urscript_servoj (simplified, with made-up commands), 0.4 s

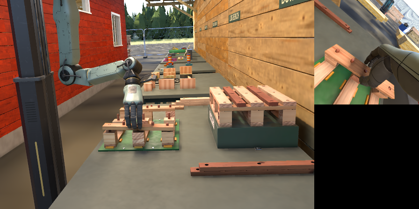R joints 27 -10 113 -34 -88 66, 359 -262 110, 1 0 -100, -11 -99 0, 49, tips 20 22 148, 27 90 150, 5 89 150, -16 88 145. Torso joints 817. Base. Camera 331 -1460 459, 9 97 -22, 99 -10 -5
servoj([0.4720, -0.1822, 1.9681, -0.5939, -1.5302, 1.1585])
rq_move(146)
set_thumb([0.020, 0.022, 0.148])
set_index([0.027, 0.090, 0.150])
set_middle([0.005, 0.089, 0.150])
set_ring([-0.016, 0.088, 0.145])
set_torso([0.817])
set_base([0.000, 0.000, 0.0000])

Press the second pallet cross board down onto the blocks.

servoj([0.5572, -0.2026, 2.0241, -0.5782, -1.5128, 1.0679])
rq_move(125)
set_thumb([0.020, 0.017, 0.149])
set_index([0.027, 0.095, 0.150])
set_middle([0.005, 0.095, 0.150])
set_ring([-0.016, 0.095, 0.145])
set_base([0.000, 0.000, 0.0001])
